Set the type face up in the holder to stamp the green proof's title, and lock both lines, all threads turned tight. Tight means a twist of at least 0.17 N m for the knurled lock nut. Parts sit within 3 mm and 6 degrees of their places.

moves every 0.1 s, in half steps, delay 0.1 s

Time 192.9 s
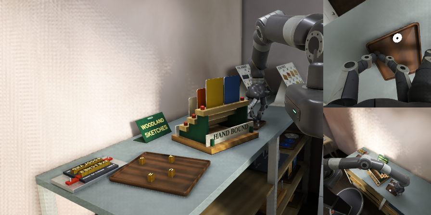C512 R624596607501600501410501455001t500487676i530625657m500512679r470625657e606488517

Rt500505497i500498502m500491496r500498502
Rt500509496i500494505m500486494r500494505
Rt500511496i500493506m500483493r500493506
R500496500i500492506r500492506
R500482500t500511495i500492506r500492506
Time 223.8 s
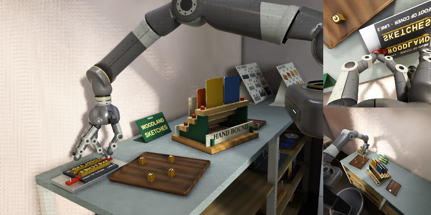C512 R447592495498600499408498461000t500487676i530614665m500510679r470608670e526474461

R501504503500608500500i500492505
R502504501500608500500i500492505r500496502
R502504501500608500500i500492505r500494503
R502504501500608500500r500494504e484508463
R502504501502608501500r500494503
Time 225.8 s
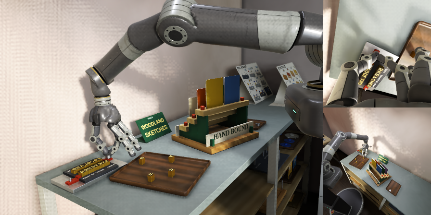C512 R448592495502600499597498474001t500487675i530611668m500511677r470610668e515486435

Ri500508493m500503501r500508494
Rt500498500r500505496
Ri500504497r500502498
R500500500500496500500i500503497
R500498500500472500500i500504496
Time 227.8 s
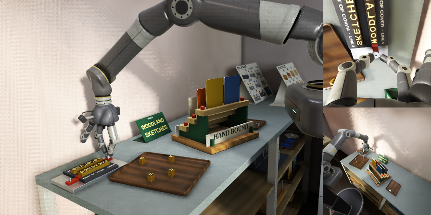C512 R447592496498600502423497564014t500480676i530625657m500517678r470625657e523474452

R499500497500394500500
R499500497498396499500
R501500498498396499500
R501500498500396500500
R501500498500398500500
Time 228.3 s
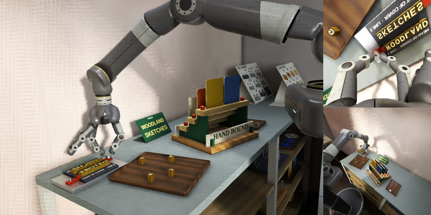C512 R447592495498600499409498458014t500480676i530625657m500517678r470625657e527473462

R502500497500398500500
R503502499500398500500
R504502501500398500500
R503502499500396500500
R503502499500396500500
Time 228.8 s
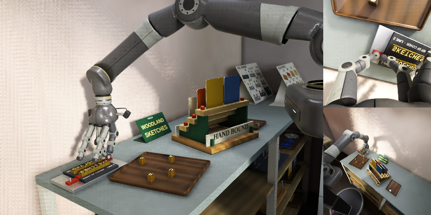C512 R447592495500600498486498401014t500480676i530625657m500517678r470625657e530475468

R503504499500406500500t500505500m500494500
R502504501500422500500
R502502501500450500500t500505500m500494500
Rt500505500m500494500
R499502497500514500500t500506500m500494500
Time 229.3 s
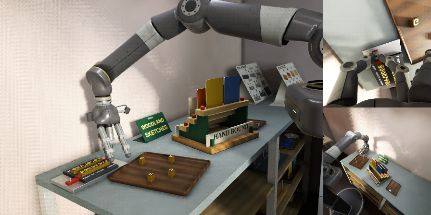C512 R448592495501600498552498415006t500483676i530625657m500512679r470625657e531477471

R499502497500546500500
R498504499500572500500t500502499m500496498
R498504499500590500500t500505498i500498502m500492496r500498502
R497504501500600500500t500508496i500493506m500486493r500493506
R497504501500602500500t500510495i500493506m500483492r500493506
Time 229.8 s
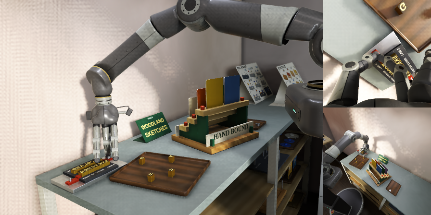C512 R447592494500600498498498400000t500487676i530624658m500509679r470624658e529475468

R497504501500602500500i500492506r500492506
R496504502500606500500t500510496i500492506r500492506e487496472
R498504503500606500500i500492506r500492506
R498504503500608500500i500492505r500492505
R499504504500608500500i500492505r500492505
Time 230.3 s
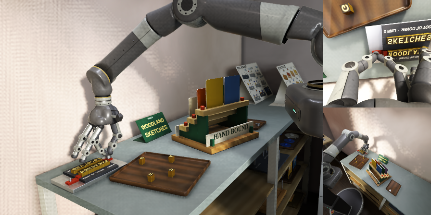C512 R447592495498600499421498439000t500487676i530613666m500509679r470613666e527474462

R499504504500608500500i500492505r500492505
R501504503500608500500i500492505r500492505
R502504504502606501500i500492505r500492505
R502504504502606501500
R502504504500608500500
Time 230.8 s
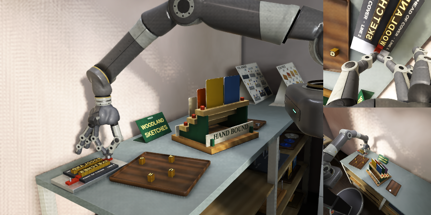C512 R446592495498600501406498535000t500487676i530601674m500509679r470601674e524474455

R503504502500608500500
R503504502500610500500
R504504501501612498500
R504504501501612498500
R504504501500612500500
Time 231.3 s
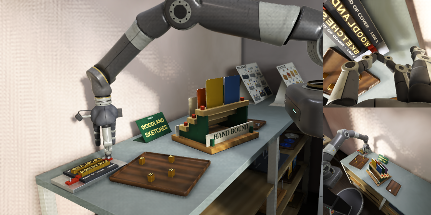C512 R447592496499600502482498598000t500487676i530598676m500509679r470598676e520476447

R506504499500614500500
R504504498501614498500
R504504498501612498500e486528467
R502504497500612500500
R502504497500614500500
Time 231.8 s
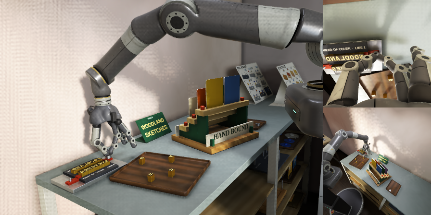C512 R448592496501600501584498555000t500487676i530598676m500509679r470598676e516482438

R501504496500614500500i500500499r500501499
R501504496501600498500t500508496i500504498m500486493r500504497
R499504497498582499500t500502498i500514492m500495497r500513492
R498502499498554499500t500496500i500519489m500505499r500516490
R496500499500524500500t500494500i500515490m500508500r500516489
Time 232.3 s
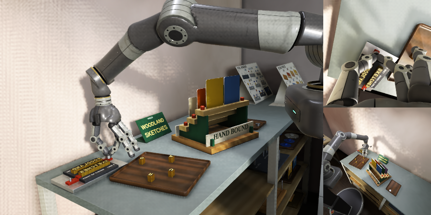C512 R448592495502600499596498473000t500487676i530603673m500509678r470602673e515486434

R496498499t500493500i500512491m500509500r500515488
Rt500493501i500510492m500506501r500512491
Rt500497500i500507493m500502500r500507495
Rr500503498
Rt500501500i500503497
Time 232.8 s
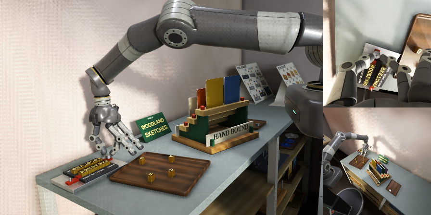C512 R448592495502600499593498463014t500480676i530622659m500517678r470625657e515487434

R502498501500484500500i500503497
R503498502500456500500i500503497
R503498502500428500500i500503497
R502500501500408500500i500503497
R499498502500398500500i500503497
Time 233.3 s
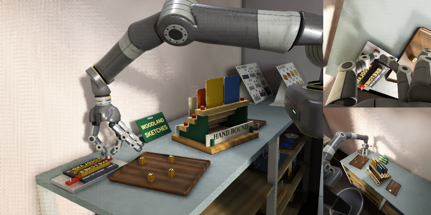C512 R448592495502600500600498494013t500481676i530619662m500517678r470625657e515485436

R501498503500394500500i500503497
R499500502500394500500i500503497
R499500502500394500500i500503497
R497500501500394500500
R499498502500396500500i500505496
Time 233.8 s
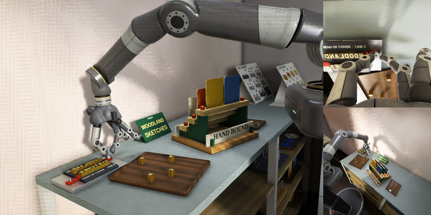C512 R448592496501600502549498587013t500481676i530616665m500517678r470625657e518479443

R499500502500396500500i500506495
R497500501500394500500
R498500499500394500500i500505496
R498500499500394500500i500505496
R497498498500394500500i500505496
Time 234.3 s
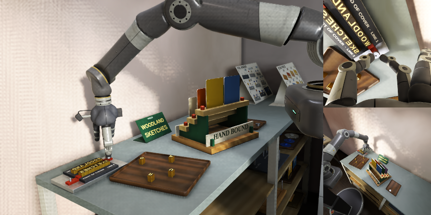C512 R447592496499600502460498592013t500481676i530619662m500517678r470625657e521475449

R497498498500396500500i500503497
R499500497500396500500
R501500498500396500500
R501500498500394500500
R499500497500394500500
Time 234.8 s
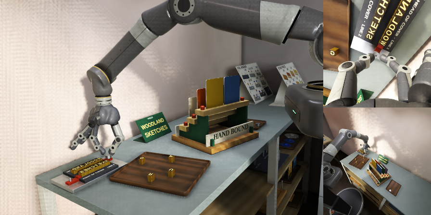C512 R447592495498600501401497514013t500481676i530624657m500517678r470625657e525473457

R499500497500394500500
R501500498500394500500
R504500498500396500500
R504500498501398498500
R503502499501400498500
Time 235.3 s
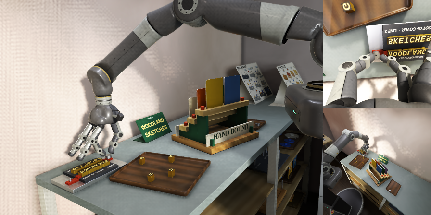C512 R447592495498600498445498417013t500481676i530625657m500517678r470625657e529474465

R501504498500400500500
R503504499498408499500t500504500m500495500
R503502499500422500500
R502502501500448500500t500505500m500495500
Rt500505500m500495500
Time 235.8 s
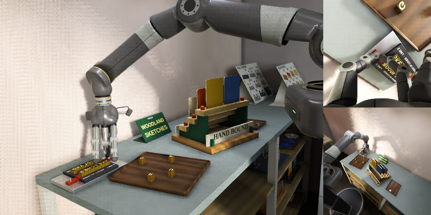C512 R448593495500600498526498403006t500484676i530625657m500513678r470625657e530477470

R498502499500510500500t500505500m500495500
R499502497500536500500t500505500m500495500
R499502497500562500500t500505500m500499500
R498504499500584500500t500508496i500497502m500486493r500498501
R497504501500598500500t500518490i500493506m500471483r500495504
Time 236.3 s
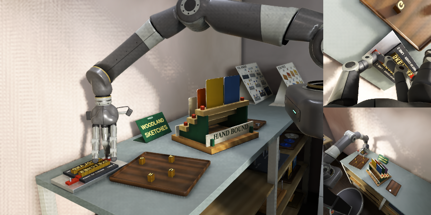C512 R447592495500600498505498400000t500488676i530625657m500510679r470625657e530476468

R496504499500604500500t500526484i500493506m500459472r500493506
R497504501500606500500t500526485i500492506m500459473r500492506
R497504501499608502500i500492506r500492506
R498504503499608502500i500492506r500492506e486494470
R498504503500606500500i500492505r500492505
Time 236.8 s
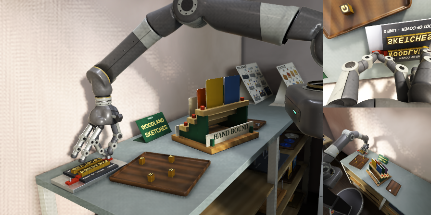C512 R447593495498600499420498440000t500488676i530615665m500510679r470615665e527474463

R498504503500606500500i500492505r500492505
R499504504500608500500i500492505r500492505
R501504503502608501500i500492505r500492505
R501504503502606501500i500492504r500492505
R501504503500606500500
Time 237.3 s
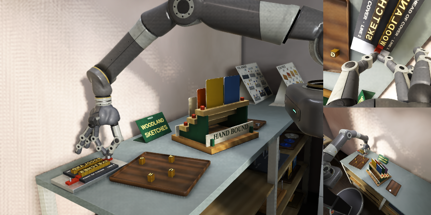C512 R447593495498600501411498546000t500488676i530602673m500510679r470602673e523474453

R502504504500610500500
R503504502500612500500i500497501r500499500
R503504502501612498500
R503504502501612498500
R504504501501614498500r500498500
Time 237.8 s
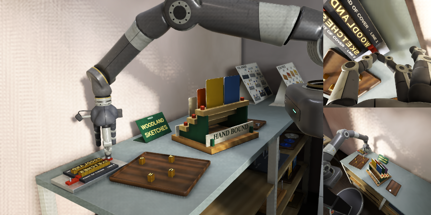C512 R447593496500600502484498599000t500488676i530596676m500510679r470598675e520477447

R504504501500614500500
R506504499500606500500r500497501
R504504498501596498500
R500504500501580498500
R499504502500564500500
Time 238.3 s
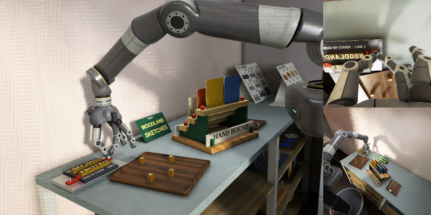C512 R448593495502600501574498567000t500487676i530595676m500510679r470595676e517481440

R502504501500540500500
hold
R500502500503506499500
hold
R502502501500504500500
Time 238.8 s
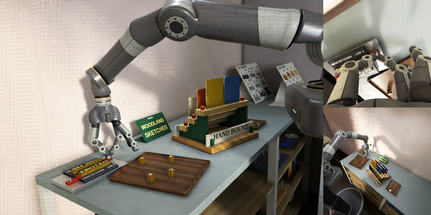C512 R448593495502600502591498542000t500488676i530595676m500510678r470594676e516482438

hold
R502502501500516500500
R500502500500532500500
R500502500500540500500
R502502501500540500500
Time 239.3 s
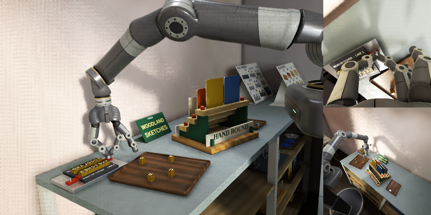C512 R448593495502600501594498533000t500488676i530595676m500510678r470594676e516483438

R502504501500528500500
hold
hold
R500504500500522500500
R500504500500540500500
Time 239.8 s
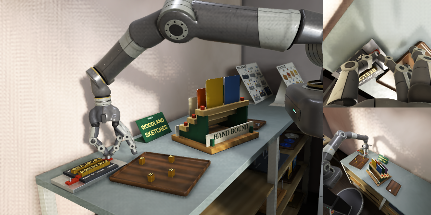C512 R448593495502600501599498516000t500487676i530595676m500510678r470594676e516484437

R501504498501542498500
R500504500501536498500
R502504501500524500500
R502504501
hold
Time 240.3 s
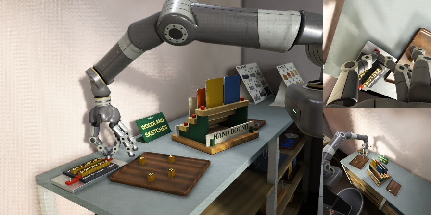C512 R448593495502600500599498488000t500487676i530595676m500510679r470594676e515485435

hold
R500500500500500500500
hold
hold
hold
Rt500526486i500501500m500461475r500502499
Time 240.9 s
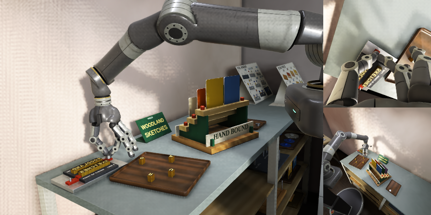C512 R448593495502600500599498488000t500487676i530595676m500510679r470594676e515485435

Rt500516492i500511495m500475486r500512494
Rt500501498i500520489m500496496r500520489
Rt500494500i500517490m500506499r500523486
Rt500493500i500516489m500508499r500519487
Rt500493501i500512490m500508501r500512490
Ri500510492m500504501
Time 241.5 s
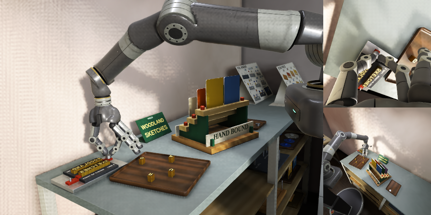C512 R448593495502600500599498488009t500482675i530618663m500515677r470621660e515485435

Rt500499500r500503497
Rm500499500r500503497
Rt500501500r500503497
Rr500503497
Rr500503497
Rr500503497
R500496500
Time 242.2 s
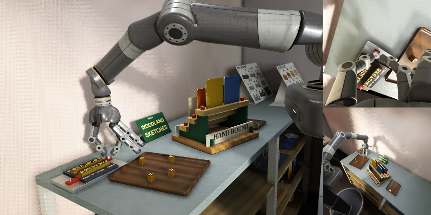C512 R448593495502600500599498488013t500481676i530623658m500517678r470618662e515485435

R502484501500502500500r500503497
R502472504r500503497
R506466509
R515460522498496499500
R526450544498488499500
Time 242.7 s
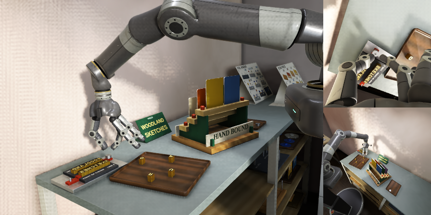C512 R449586496502600500599498487013t500481676i530623658m500517678r470616665e516482435

R539438564500484500500r500506495
R548428577500482500500
R553424583500478500500
R557426585500478500500r500505496
R561426586500480500500r500505496
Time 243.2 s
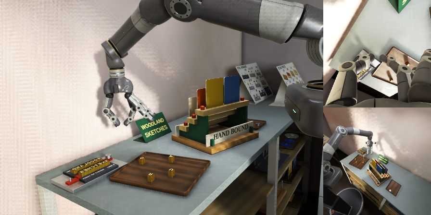C512 R461568516501600500600499505013t500481676i530623658m500517678r470618663e522470444

R564428585500480500500r500505496
R565430583500478500500r500504496
R567434584500478500500r500503497
R569436584500480500500
R574440584500480500500
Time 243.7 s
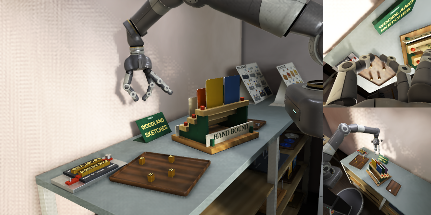C512 R481547542501600501596499527012t500481676i530623658m500517678r470624657e534458460

R578444582501478498500
R580448582501478498500
R583450581500480500500
R589456580498480499500
R591460579498478499500
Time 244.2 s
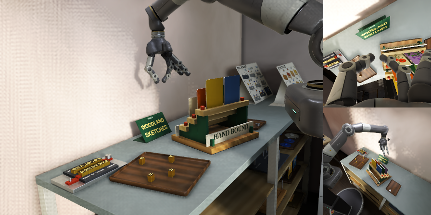C512 R504532564501600501589499546012t500481676i530623658m500517678r470624657e546455475

R594466576500478500500
R598472574500480500500
R603478570499480502500
R605486569499478502500
R609492567500478500500
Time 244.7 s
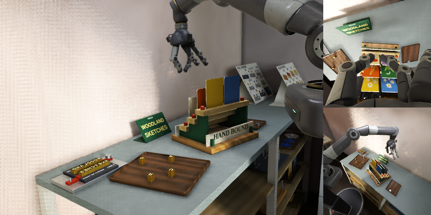C512 R532525585500600500577500564012t500481676i530623658m500517678r470625657e561457490

R612502559500480500500
R612518548500480500500
R613536539502478501500
R611550525502478501500
R608560514500480500500
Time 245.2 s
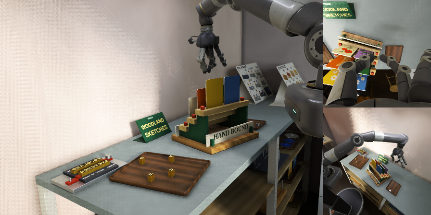C512 R560530597500600500563500578012t500481676i530623658m500517678r470625657e573459499

R602570505501480498500
R598578500501480498500
R594582495500480500500
R593584489500480500500
R589586484500480500500
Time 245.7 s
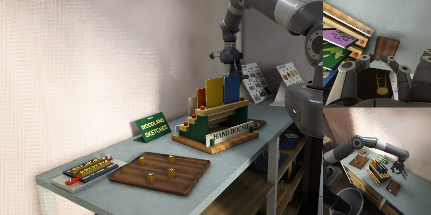C512 R588552597500600499546501589012t500481676i530623658m500517678r470625657e583457502

R584590481501478498500e527510513
R583592480503478499500e527516518
R579594478500480500500e534520518
R575592477500482500500
R563582481500484500500
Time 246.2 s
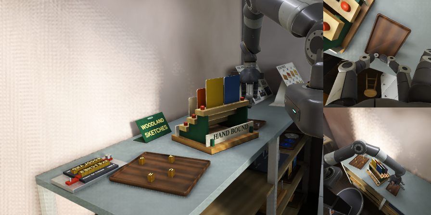C512 R611577592500600499527501596012t500481676i530623658m500517678r470625657e592461506

R540564486500490500500
R523546491501494498500
R508528496
R500512500
R500506500
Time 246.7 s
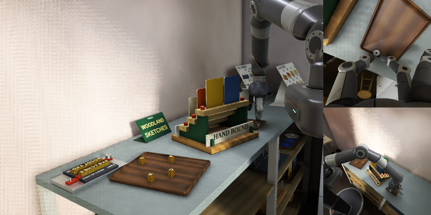C512 R619591589500600499520501598012t500481676i530623658m500517678r470625657e598467510

hold
R500500500
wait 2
R500504500
R500510500
R500516500
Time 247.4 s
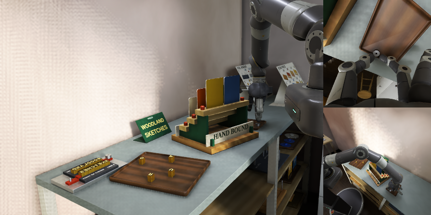C512 R619593589500600499520501598012t500481676i530623658m500517678r470625657e598468510

R500518500t500504500m500496500
R500512500t500505500
R500506500m500496500
R501504498t500505500m500495500
R501502498t500505500
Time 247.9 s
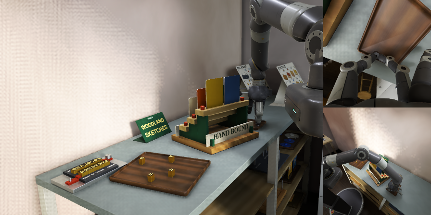C512 R619596589500600499520501598004t500485676i530623658m500513678r470625657e598470511

Rt500505500m500495500
Rt500501500m500499500
Rt500504498i500499500m500493497r500498502
Rt500507496i500496503m500488494r500493506
R500500500t500510496i500492506m500484493
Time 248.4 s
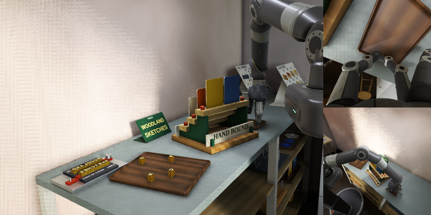C512 R619596589500600499520501598000t500488676i530621660m500510678r470624658e598470511

R500486500i500493505r500492506
R500470500i500495503r500492506
R498452499502498501500i500498501r500492506
R494442501502496501500i500501499r500492505
R478440505500488500500i500503498r500492505
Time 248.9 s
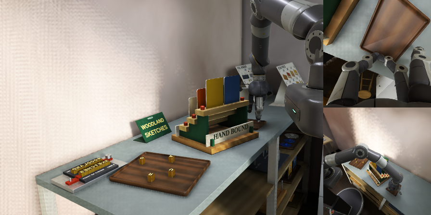C512 R619586589500600500519500598000t500488676i530604673m500510678r470610668e598464509

R458440509498476499500r500492505
R432430515498462499500r500492505
R417420517498454499500r500492504
R407414518500448500500
R404416516499446502500
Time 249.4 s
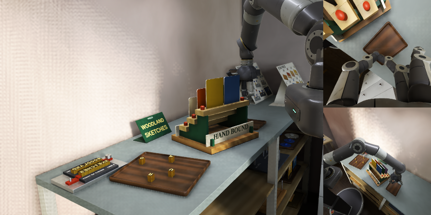C512 R603569593500600500487500599000t500488676i530605672m500510678r470599674e594458505

R403416513500446500500i500503498r500496502
R402416510500448500500
R397418504498448499500
R398424502498448499500
R393426499499446502500
